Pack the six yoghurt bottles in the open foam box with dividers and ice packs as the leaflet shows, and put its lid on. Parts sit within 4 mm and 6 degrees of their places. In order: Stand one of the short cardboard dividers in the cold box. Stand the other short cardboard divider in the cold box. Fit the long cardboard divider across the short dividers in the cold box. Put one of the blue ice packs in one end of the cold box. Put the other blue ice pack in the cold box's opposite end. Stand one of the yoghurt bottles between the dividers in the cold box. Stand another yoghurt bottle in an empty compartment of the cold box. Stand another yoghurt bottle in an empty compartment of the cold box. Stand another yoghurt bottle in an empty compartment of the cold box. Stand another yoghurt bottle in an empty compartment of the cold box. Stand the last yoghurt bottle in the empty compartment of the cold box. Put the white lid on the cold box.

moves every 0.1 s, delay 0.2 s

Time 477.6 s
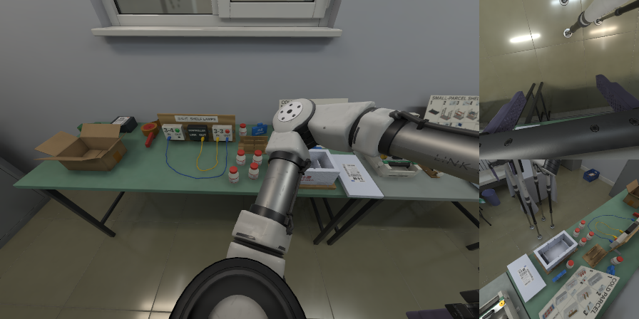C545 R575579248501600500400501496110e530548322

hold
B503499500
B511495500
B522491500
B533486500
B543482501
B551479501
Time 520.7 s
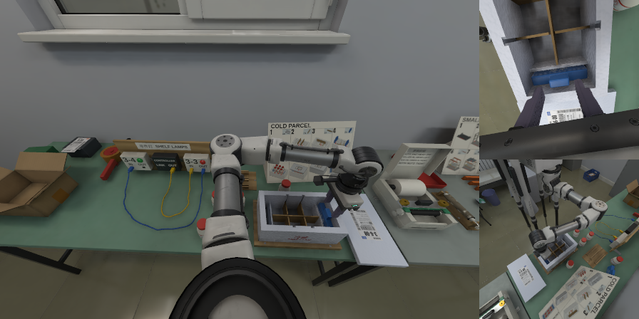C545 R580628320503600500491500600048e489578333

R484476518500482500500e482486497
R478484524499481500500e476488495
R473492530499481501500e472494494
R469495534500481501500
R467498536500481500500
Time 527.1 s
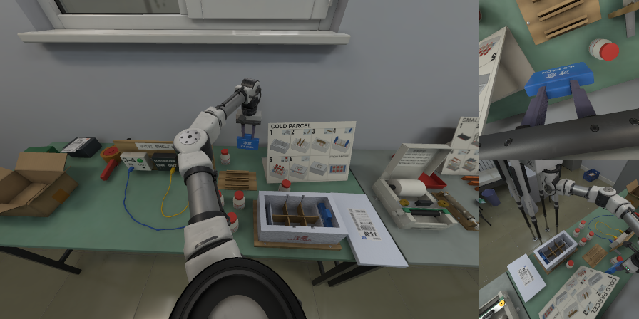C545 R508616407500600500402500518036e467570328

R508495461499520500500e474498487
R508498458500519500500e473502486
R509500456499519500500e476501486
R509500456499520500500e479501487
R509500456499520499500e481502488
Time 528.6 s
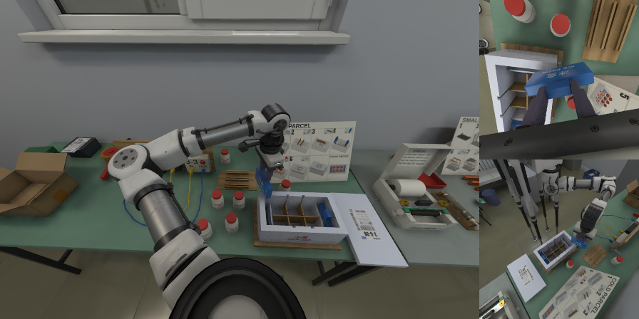C545 R522613341500600501471499596036e438570310

R508501458499516500500e500500500
R506501471500513500500
R503501486500509500500
R501501496499504500500
hold
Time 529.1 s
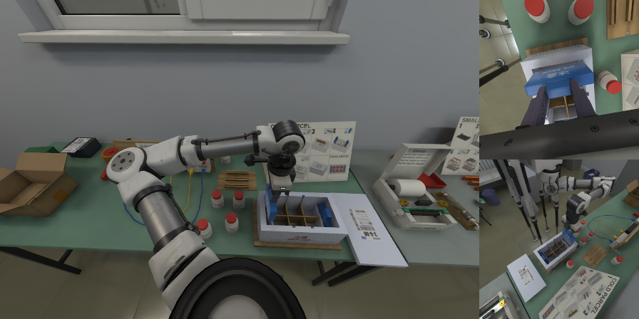C545 R526613322500600501500499600036e437571310

hold
hold
R500508501500500499500
R499518501
R499528501500500499500
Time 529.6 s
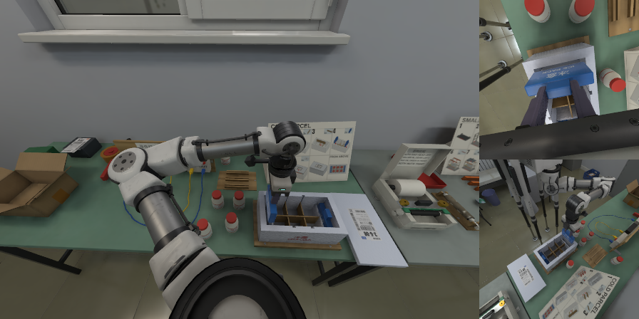C545 R526614321500600500502500600036e437572310

R499532500
R500532500
R500530500
R500529500e499514498
R500528500e499511498
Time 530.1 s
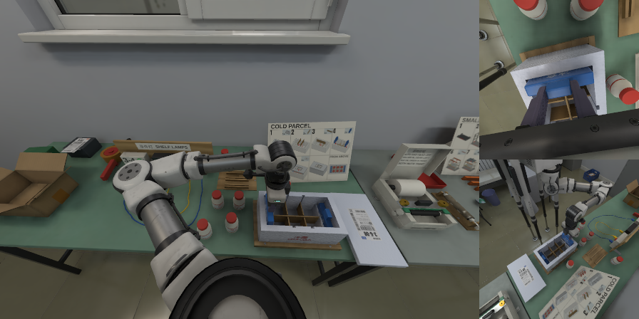C545 R525629322501600500502500600036e435581309

R500523500e498509498
R500516500500500500512
R500507499
hold
R500500500
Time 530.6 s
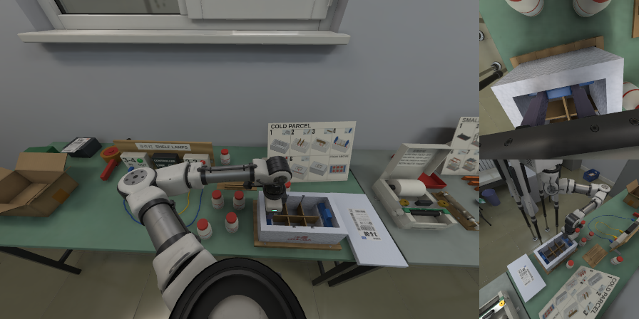C545 R525642322501600500502500600036e435587308

hold
R500500500
hold
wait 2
R500487501500498500500
R500473501500496500500
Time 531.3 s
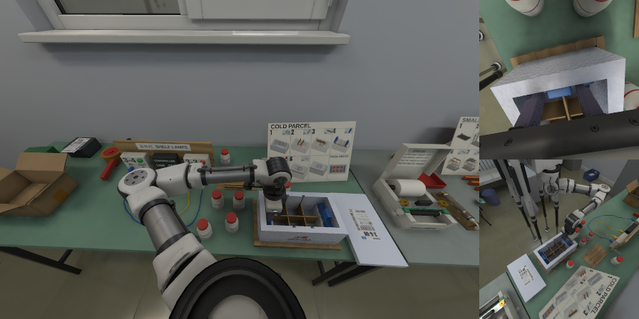C545 R525642322501600500502500600048e435587308

R501469501500492500500
R502473503500490500510
R506481509499489500500
R510490516499489500500e512488511
R517496526500486501500e519492517
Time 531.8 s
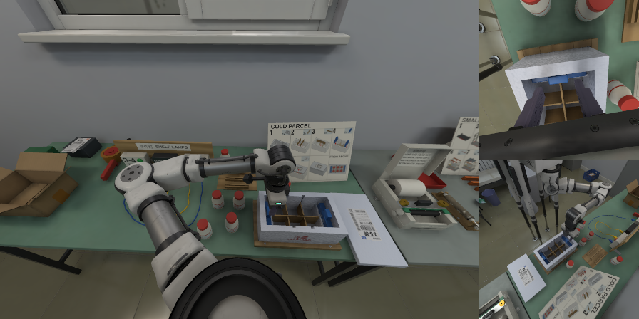C545 R526630323501600501492500600048e436582309

R524499534500483501500e525496521
R527501539500482500500e531496522
R527501540500482500500
R526502539500482500500
R526505538501482500500
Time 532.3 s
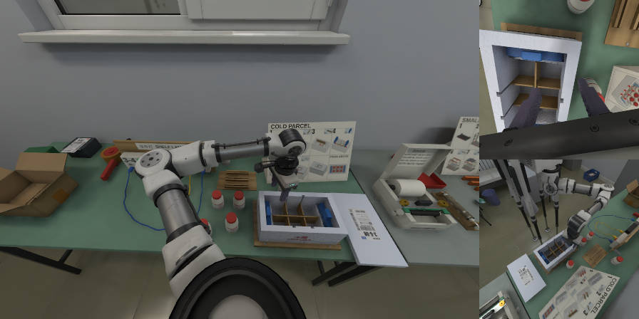C545 R536627337501600500465501594058e447578318

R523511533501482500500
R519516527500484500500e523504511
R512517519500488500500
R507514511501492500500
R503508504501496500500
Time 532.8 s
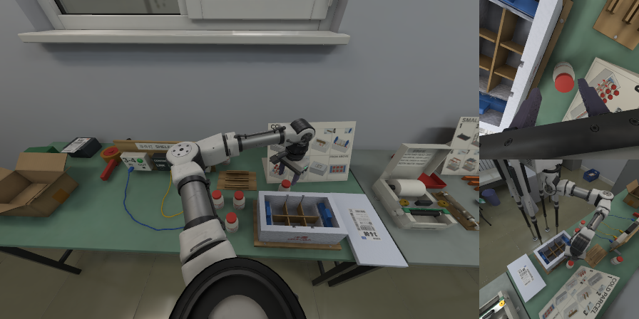C545 R548631355500600499437501578058e462579326

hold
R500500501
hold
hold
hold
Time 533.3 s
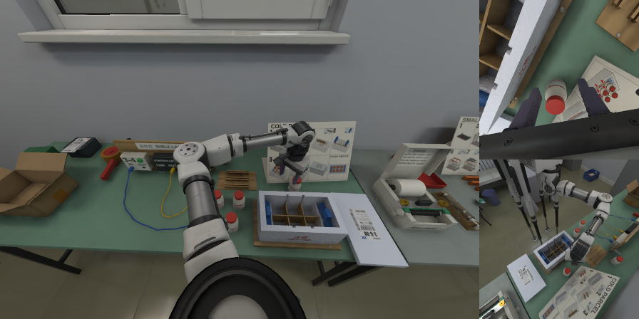C545 R550635358500600500432500573058e464580327

hold
R512501504
R524502509
R532503511
R532505512e532498509
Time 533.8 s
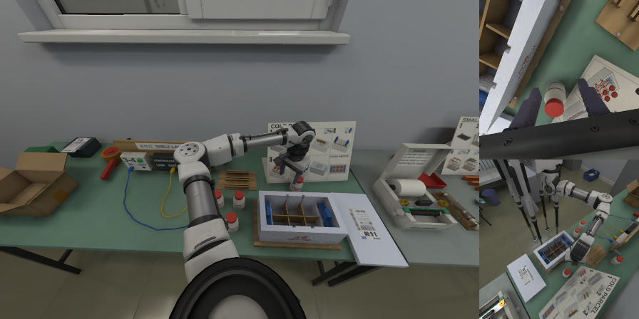C545 R552635359500600500432500573058e466581328

R525512509e525502506
R515519506
R507521502
R502518501
R500510500
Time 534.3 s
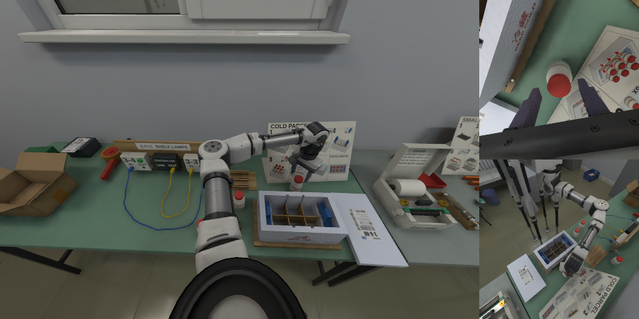C545 R565640364500600499432500573058e480583332

hold
hold
R500500500500500500476
hold
hold
hold
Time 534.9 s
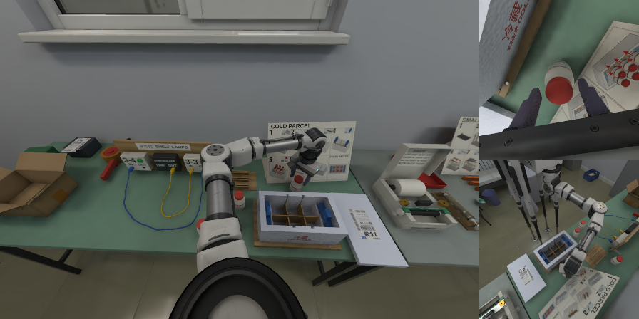C545 R566645364500600500432500573058e481585332

hold
hold
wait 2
R500489500501498500500
R500477500501496500500
R500464500500491500500e500479501
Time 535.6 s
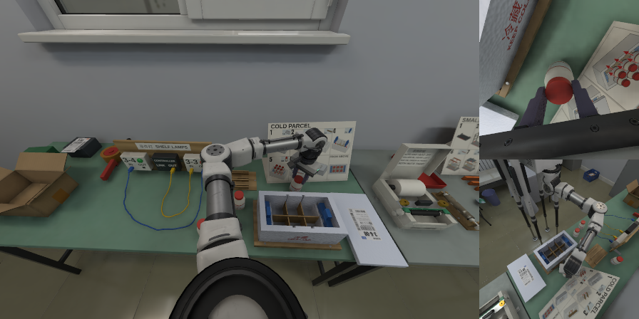C545 R566645364500600500431500573039e481585332

R500456499500487500500
R500454495500484501500
R501457490500483500500
R502464484500482500500e500480499
R501470479500482500500e497481498
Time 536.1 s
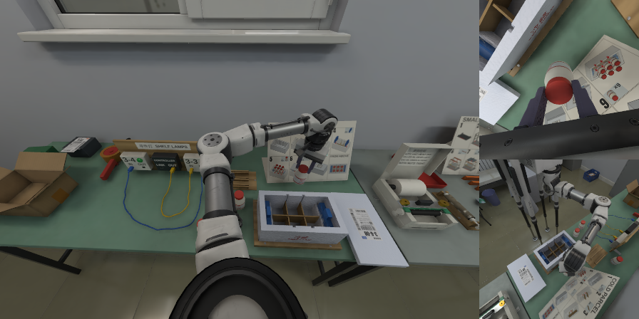C545 R566624362500600501418499557039e480575332

R502479472500483500500e496487498
R502486467500483500500e495492498
R502493460499483500500e495492498
R503497456499483500500e498495499
R503499455500485500500e499496499
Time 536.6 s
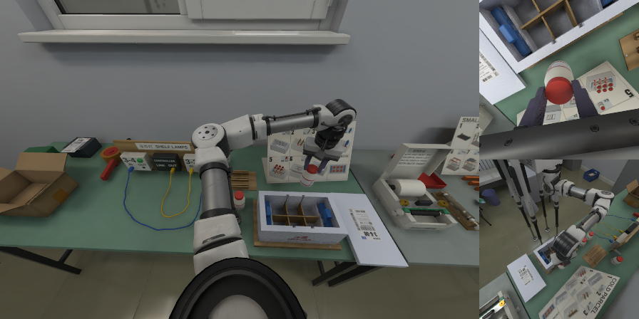C545 R567612348500600501404499527039e479568331

R503501459500487500500e502498500
R501502472499490500500e502498500
R501501486499493500500
R500501495
hold
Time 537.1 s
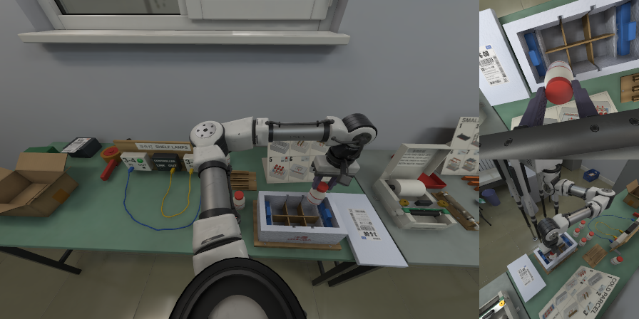C545 R568613329500600501400500504039e478566331

hold
hold
R501509499
R501519498
R500527498
R500532500
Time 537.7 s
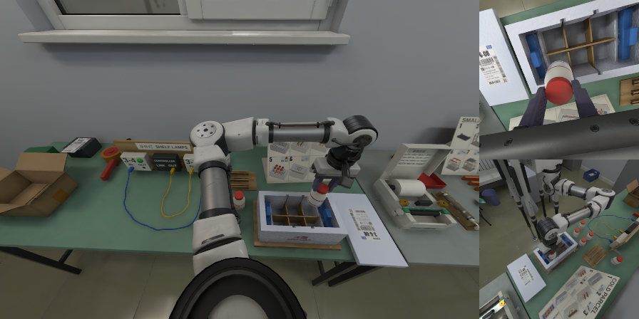C545 R569614328500600501400500502039e479567331

R500532500500500499500e499516501
R500530500e498512500
R500529500
R500529500
R500522500
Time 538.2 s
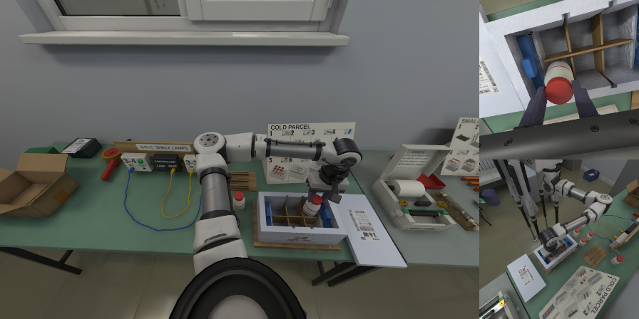C545 R569631328500600501400500502039e478575331

R500516499500500500510
R500508500
R500502500
hold
hold
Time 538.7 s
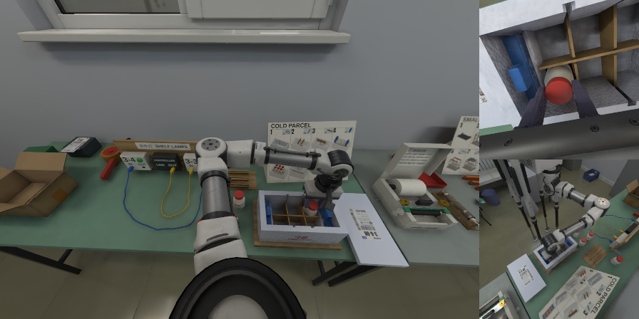C545 R569640328500600501400500502039e478580332

hold
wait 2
R499487500
R496475501500500500509
R485470503e486484496
R471474506e473485492
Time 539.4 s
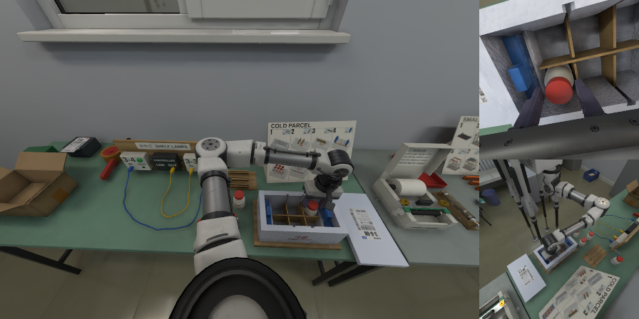C545 R569638328500600501400500502049e478579331

R460482509e461490487
R454490509e456497483
R451495510e453500479
R450497511e454500476
R450500510e457503474
